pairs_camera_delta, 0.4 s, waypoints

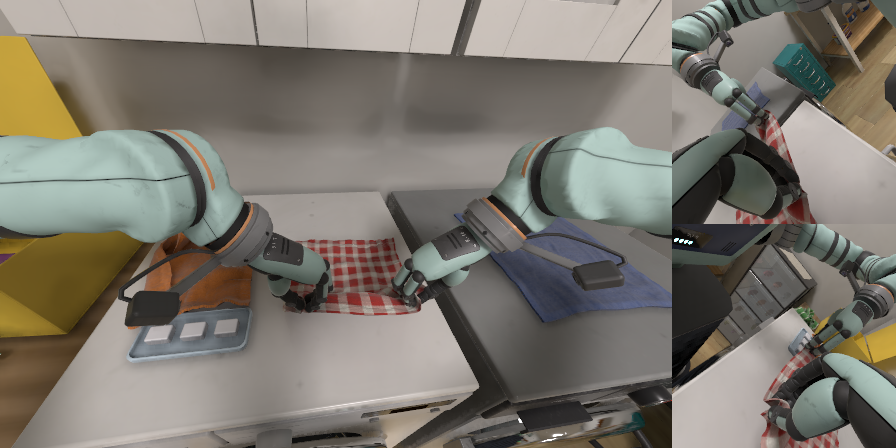R 114 101 307, -4 75 66, -99 5 -12, 0, tips 13 37 102, 17 50 104, 4 48 104. L -43 103 293, -4 75 66, -99 5 -13, 0, tips 14 -36 102, 18 -48 105, 4 -47 105. Base. Head -8 22. Camera 473, 4 -77 -63

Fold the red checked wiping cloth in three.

R: position x=-1 y=-36 z=+12 rotation rx=+3.1 ry=-0.3 rz=+0.5 thumb thumb_x=+1 thumb_y=+9 thumb_z=-4 index index_x=+0 index_y=-7 index_z=-2 middle middle_x=+0 middle_y=-2 middle_z=-1 | L: position x=-1 y=-36 z=+11 rotation rx=+2.9 ry=-0.1 rz=+0.4 thumb thumb_x=+0 thumb_y=-9 thumb_z=-3 index index_x=-1 index_y=+10 index_z=-4 middle middle_x=+0 middle_y=+3 middle_z=-1 | base forward=+0 left=+0 turn_left=+0.0
